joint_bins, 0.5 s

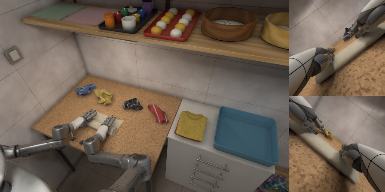R joints 52 10 -93 85 -13 -77 104, 596 142 788, 41 6 -91, 90 13 41, 38, tips 30 104 101, 29 152 109, 5 166 110, -19 156 106. L joints 7 51 -43 106 -18 -34 73, 596 296 788, 41 -7 -91, -90 14 -41, 38, tips 30 -105 101, 28 -152 108, 5 -166 110, -19 -157 105. Torso joints 749. Base. Camera 83 -433 1806, 64 33 -69, 41 -91 -5

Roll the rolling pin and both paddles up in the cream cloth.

127 127 128 125 127 130 129 94 128 128 128 128 128 128 128 128 128 128 128 128 127 124 129 123 125 132 128 94 128 128 128 128 128 128 128 128 128 128 128 128 128 128 128 128
